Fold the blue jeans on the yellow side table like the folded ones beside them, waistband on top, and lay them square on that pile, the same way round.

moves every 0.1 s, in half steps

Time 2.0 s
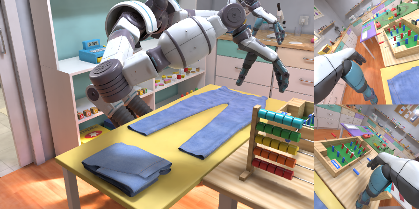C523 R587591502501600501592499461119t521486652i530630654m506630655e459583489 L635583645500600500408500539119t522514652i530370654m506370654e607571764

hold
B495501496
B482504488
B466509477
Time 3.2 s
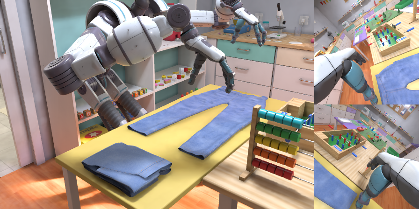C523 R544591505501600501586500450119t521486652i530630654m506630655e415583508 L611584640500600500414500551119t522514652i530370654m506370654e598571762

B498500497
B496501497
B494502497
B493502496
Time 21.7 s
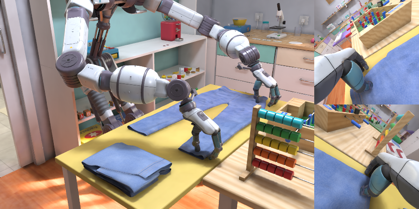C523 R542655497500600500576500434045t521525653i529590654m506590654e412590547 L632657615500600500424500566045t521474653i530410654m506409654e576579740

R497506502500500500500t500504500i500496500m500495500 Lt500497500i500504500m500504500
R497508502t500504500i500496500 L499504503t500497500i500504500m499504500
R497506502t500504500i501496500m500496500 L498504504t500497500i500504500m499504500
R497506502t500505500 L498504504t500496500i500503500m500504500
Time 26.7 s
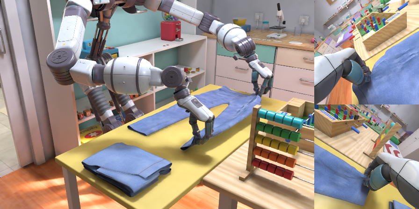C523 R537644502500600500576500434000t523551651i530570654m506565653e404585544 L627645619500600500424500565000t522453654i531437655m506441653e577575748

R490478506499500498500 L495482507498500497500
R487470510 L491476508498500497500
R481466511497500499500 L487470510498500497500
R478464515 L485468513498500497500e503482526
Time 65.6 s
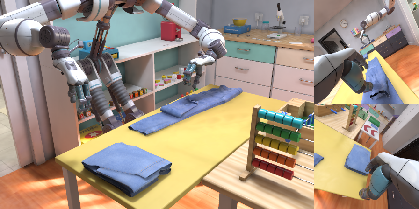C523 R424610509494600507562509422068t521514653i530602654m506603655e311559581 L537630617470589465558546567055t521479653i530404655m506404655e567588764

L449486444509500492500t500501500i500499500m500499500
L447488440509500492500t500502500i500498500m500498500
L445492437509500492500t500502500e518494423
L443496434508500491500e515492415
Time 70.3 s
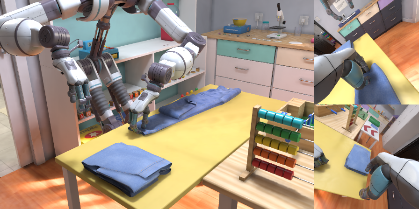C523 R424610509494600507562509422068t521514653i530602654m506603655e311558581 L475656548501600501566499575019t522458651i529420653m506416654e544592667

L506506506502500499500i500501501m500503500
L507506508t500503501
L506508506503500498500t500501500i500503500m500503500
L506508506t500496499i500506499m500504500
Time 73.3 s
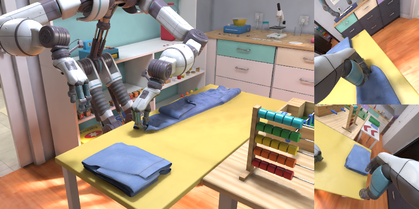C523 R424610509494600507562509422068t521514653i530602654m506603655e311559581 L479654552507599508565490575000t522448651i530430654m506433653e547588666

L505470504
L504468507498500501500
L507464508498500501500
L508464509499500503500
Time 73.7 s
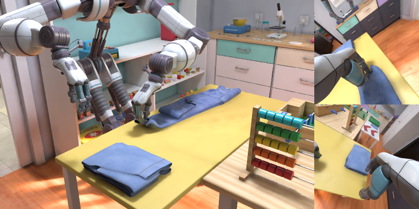C523 R424610509494600507562509422068t521514653i530602654m506603655e311559581 L480648553506600506565491575000t522448651i530430654m506433653e550586667

L510462510498500504500e521484513
L511462512498500504500
L516458516496500505500
L518460520494500506500
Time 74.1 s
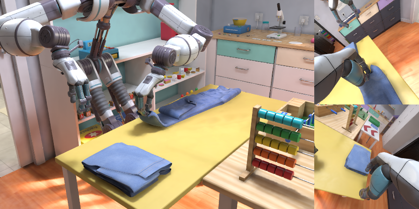C523 R424610509494600507562509422068t521514653i530602654m506603655e311559581 L482640555504600505565494576000t522448651i530430654m506433653e555583671

L521460525492500507500
L526460529492500507500
L530462531492500507500
L531464533492502507500
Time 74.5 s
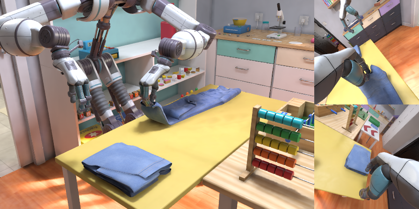C523 R424610509494600507562509422068t521514653i530602654m506603655e311559581 L487630561499600498565502576000t522448651i530430654m506433653e561583680

L532468535492502509500
L533470537492500509500e530498559
L535472540492500509500e530498564
L537472541489500509500e527500567
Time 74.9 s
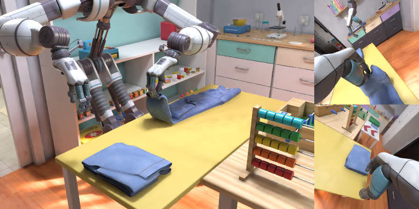C523 R424610509494600507562509422068t521514653i530602654m506603655e311559581 L494624568493599491565511575000t522448651i530430654m506433653e567582692

L539478544490500510500e521504573
L540480546490500510500e520506574
L540488546490500510500e516508576
L539496544490500510500
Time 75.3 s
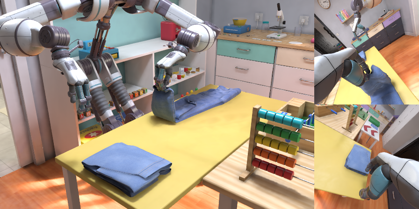C523 R424610509494600507562509422068t521514653i530602654m506603655e311559581 L502619577486598483564522574000t522448651i530430654m506433653e571584708

L541502543490500510500
L539508544490500510500
L540514546489500509500
L539516544489500509500
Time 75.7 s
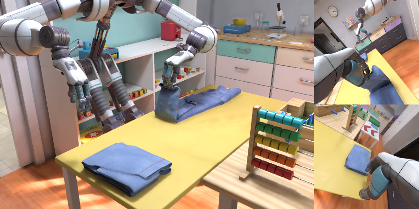C523 R424610509494600507562509422068t521514653i530602654m506603655e311559581 L510620586479595475562532572000t522448651i530430654m506433653e572587724

L537520543490500510500
L536520539490500510500
L535522537490500510500
L533524537489500509500e485518557
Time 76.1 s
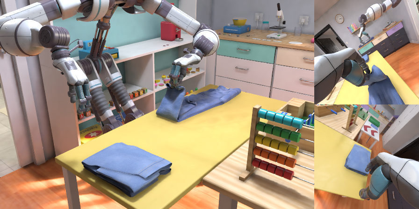C523 R424610509494600507562509422068t521514653i530602654m506603655e311559581 L518624594472591468559542569000t522448651i530430654m506432653e569591739

L532528535489500509500e482518552
L529532534491502508500
L527534531493502508500
L523536528492500507500
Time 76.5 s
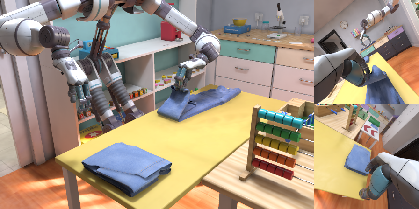C523 R424610509494600507562509422068t521514653i530602654m506603655e311558581 L524630601467586462557551565000t522448651i530430654m506432653e565596749

L523534524492500507500
L519532521492500507500
L515530519492500507500
L513530515492500507500
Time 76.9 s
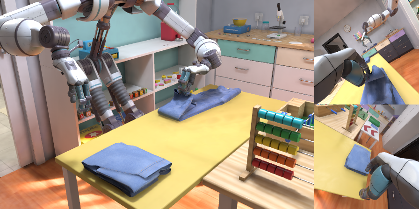C523 R424610509494600507562509422068t521514653i530602654m506603655e311558581 L528637605463582457554557562000t522448651i530430654m506432653e560601755

L512528514494500506500
L510526513496500505500
L509524511495500503500e487512510
L507522508495500503500
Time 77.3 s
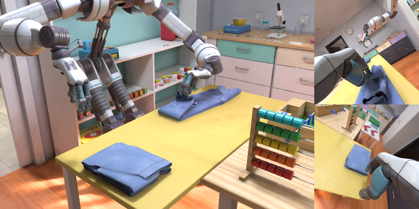C523 R424610509494600507562509422068t521514653i530602654m506603655e311558581 L530642608460579454552561560000t522448651i530430654m506432653e556605757

L506516506
L505514504499500503500
L502508503499500503500
L501506502498500501500
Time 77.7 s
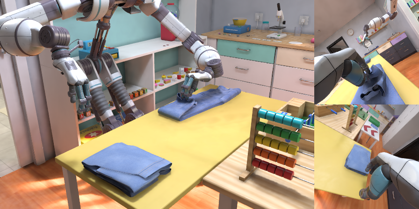C523 R424610509494600507562509422068t521514653i530602654m506603655e311559581 L531645609458577452550564558000t522448651i530430654m506432653e554607758

hold
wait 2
Lt503481492i499517493m500505497
L501498502t501496498i499506497m500497499
Lt500512502i499493500m500489501
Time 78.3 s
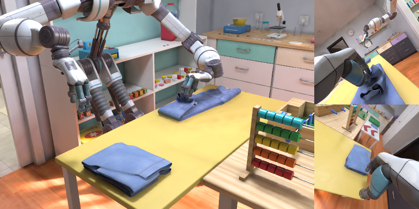C523 R424610509494600507562509422068t521514653i530602654m506603655e311559581 L531645609458577452551564558000t522449651i530429654m506430653e553607758

L501498502t500518502i499488500m500486501
L501498502t500519503i500487501m500488502
Lt500511502i500493501m500495501
L501498502t500503500
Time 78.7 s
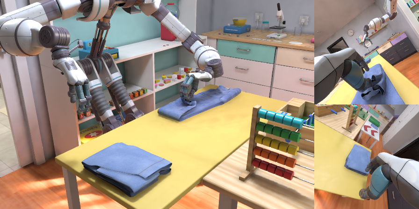C523 R424610509494600507562509422068t521514653i530602654m506603655e311559581 L531645609458577452551564558030t522468654i530417655m506417655e554607758

L501498502
L503498501i500501500
L503500501502500499500
L501500502503500498500
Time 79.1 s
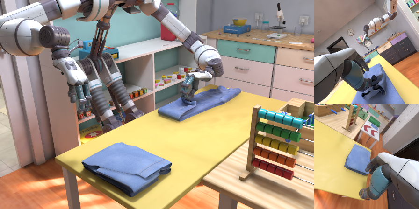C523 R424610509494600507562509422068t521514653i530602654m506603655e311559581 L532645610458577452551563558028t522466653i530418655m506418655e554607758

L502500503506500494500
L506500506508500493500
L507498508509500492500
L505502509511500491500
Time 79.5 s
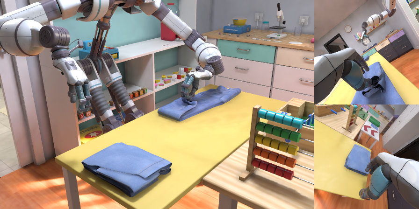C523 R424610509494600507562509422068t521514653i530602654m506603655e311559581 L533645611462582457554557562028t522466653i530418655m506418655e557604759

L508500509512500489500
L511500512514500488500e529464502
L512498514514500488500e529462502
L513498515516500488500
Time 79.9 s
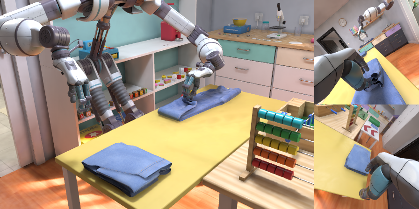C523 R424610509494600507562509422068t521514653i530602654m506603655e311558581 L535645614470589465558546567028t522466653i530418655m506418655e562597759

L514498517516500488500
L518498520514500488500
L520498523512500489500
L525498527511500491500
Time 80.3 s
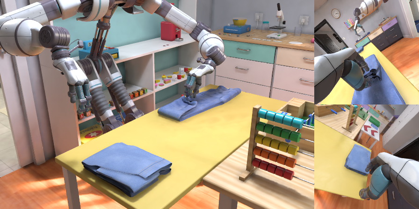C523 R424610509494600507562509422068t521514653i530602654m506603655e311558581 L540645619478594474562534571028t522466653i530418655m506418655e566591760

L526496529511500491500t500501501i500499500m500499500
L530496531511500491500
L533496534513500490500t500502500i500498500m500498500e516466516
L542492536509500492500t500503500i500497500m500497500e515466519
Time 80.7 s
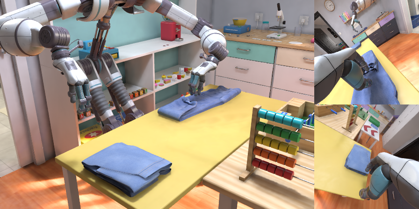C523 R424610509494600507562509422068t521514653i530602654m506603655e311558581 L546645626484597482564524573031t522468653i530416655m506416655e569585764

L550482538506500494500t500501500i500499500m500499500
L559476542506500494500t500503500i500497500m500497500
L566470543507500496500t500501500i500499500m500499500
L569470543507500496500t500504500i500496500m500496500
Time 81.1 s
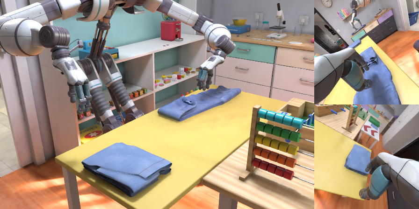C523 R424610509494600507562509422068t521514653i530602654m506603655e311559581 L559640635488598486564519574036t521470653i530414655m506414655e571578769

L570472545507500496500t500501500i500499500m500499500
L569476543506500494500t500504500i500496500m500497500e508466521
L566484543504500495500t500501500i500499500m500500499e507468519
L562494543505500497500t500504500i500496500m500496500
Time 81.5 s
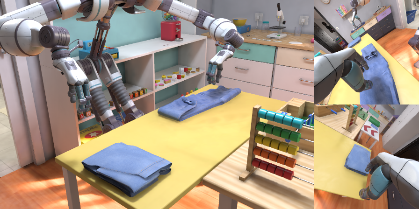C523 R424610509494600507562509422068t521514653i530602654m506603655e311559581 L574635644491599489565514575042t521473653i530411655m506411654e572572774

L557500543505500497500t500501500i500500499m500499500
L554504541505500497500t500504500i500497500m500496500
L548506539t500501500i500499500m500499500
L547508537502500496500t500504500i500496500m500496500
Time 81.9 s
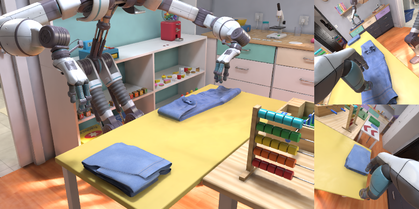C523 R424610509494600507562509422068t521514653i530602654m506603655e311559581 L585636652492599491565512575047t521476653i530408655m506408654e571570778

L543510535504500495500t500501500i500499500m500499500
L540512533t500504500i500496500m500496500
L535514528503500498500t500501500i500499500m500499500e501490506
L531514526t500504500i500496500m500496500
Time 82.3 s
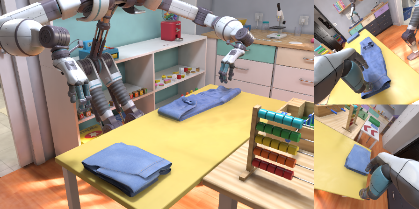C523 R424610509494600507562509422068t521514653i530602654m506603655e311559581 L593639659494600493565509575053t521479653i530405655m506405654e571568780

L527512523503500498500t500501500i500499500m500499500
L521510520t500503500i500497500m500497500
L516508516
L513506511
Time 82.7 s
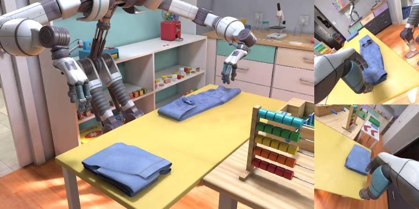C523 R424610509494600507562509422068t521514653i530602654m506603655e311559581 L597641663495600495565507575059t521481653i530402655m506402655e571568781

L508504507
hold
hold
hold
L500516500
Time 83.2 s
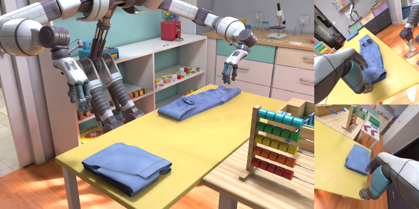C523 R424610509494600507562509422068t521514653i530602654m506603655e311559581 L598641664495600495565507575059t521482653i530402655m506402655e571568781

L499532498
L496540498
L498536497
L498532497
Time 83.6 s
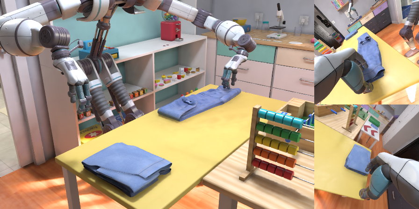C523 R425610509494600507562509422068t521514653i530602654m506603655e311559581 L597648663495600495565507575059t521482653i530402655m506402655e570571780

L499528498
L500524500
L500522500e500502496
L499518498
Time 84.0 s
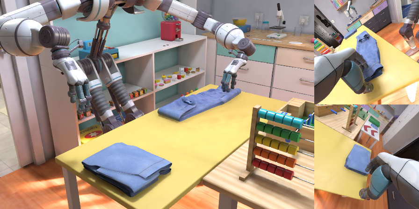C523 R424610509494600507562509422068t521514653i530602654m506603655e311559581 L597654663495600495565507575059t521482653i530402655m506402655e570573778

L499516498
L497516499
L499510498
L500506500
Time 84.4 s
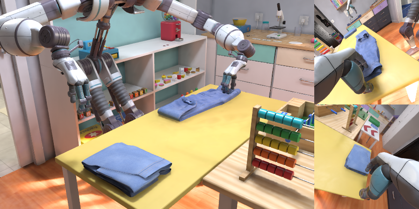C523 R424610509494600507562509422068t521514653i530602654m506603655e311558581 L597656663495600495565507575059t521482653i530402655m506402654e569574777

L500508500t500501500
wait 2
L499508498t500499500i500501500
L496508498t500494500i500504500m500502500
L495508496t501484498i500510499m500505499
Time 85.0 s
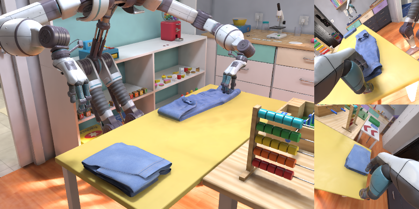C523 R424610509494600507562509422068t521514653i530602654m506603655e311558581 L597656662496600495565507575059t521482653i530403655m506403654e569574777

L495508496t501480497i500511498m500505499
L495508496498500501500t502474495i500516497m500509499
L498506497498500501500i500514497m500508499
L499504498498500501500t500493499i500509499m500506500
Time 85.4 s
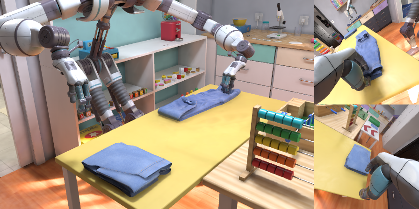C523 R424610508494600507562509422068t521514653i530602654m506603655e311558581 L596657661495600494565508575023t523457649i530417652m506411653e569574777

L500504500i500506500m500505500
L497504499499500503500t500502502i500502501
Lm500505500
L498506497t500500501i500501500
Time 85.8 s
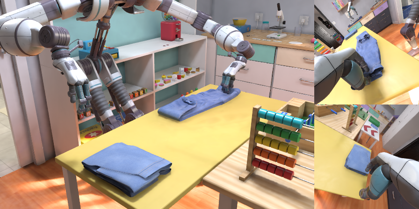C523 R424610509494600507562509422068t521514653i530602654m506603655e311558581 L595657661493600493565510575020t522458651i530421653m506414653e569575777

L496506498498500501500i500501500m500505500
L496506498
L496506498498500501500t500496499i500502500m500504500
L496506498499500503500t501490497i500506499m500506499
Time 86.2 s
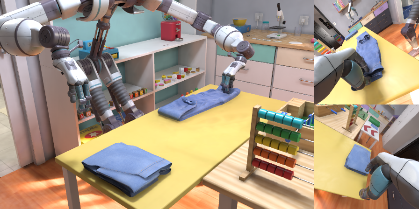C523 R424610509494600507562509422068t521514653i530602654m506603655e311558581 L595656660493599491565511575019t522459651i530423653m506418654e569575777

L496506498498500504500t501486496i500508498m500506499
L498506497498500504500t502481494i500511497m500508498
L496506498498500504500t502482494i500510497m500508498
L495506496498500504500t501486495i499511497m500507498
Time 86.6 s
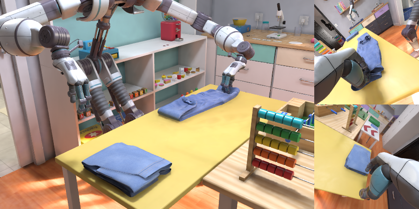C523 R424610509494600507562509422068t521514653i530602654m506603655e311558581 L594656659491599489565514575002t523448648i530428652m506425652e569576776

L496508498497500502500t501486495i499512496m500505498
L496508498497500502500t501485495i499513496m501505499
L496508498496500505500t502484494i500514495m501505499
L498508497496500505500i500515495m500505499
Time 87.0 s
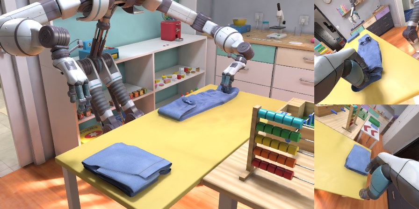C523 R424610509494600507562509422068t521514653i530602654m506603655e311558581 L593656659489598487564518574000t523447649i529427653m506428652e568577777

L498508497496500505500t502483493i500516494m500505498
Lm500505498
Li499517494
Lm500505499
Lt501482493
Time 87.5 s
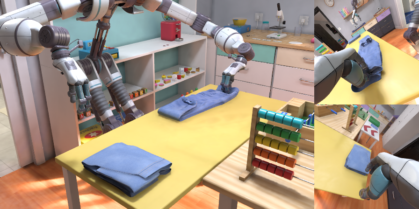C523 R424610509494600507562509422068t521514653i530602654m506603655e311558581 L593656658487598485564520574000t523448650i529428653m506430652e568578776

hold
Lt502481492i500518493m501505498
Lt502481492
hold
Lm500506498
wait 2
L499506498t501480492
L499500498
L496492498i499519493
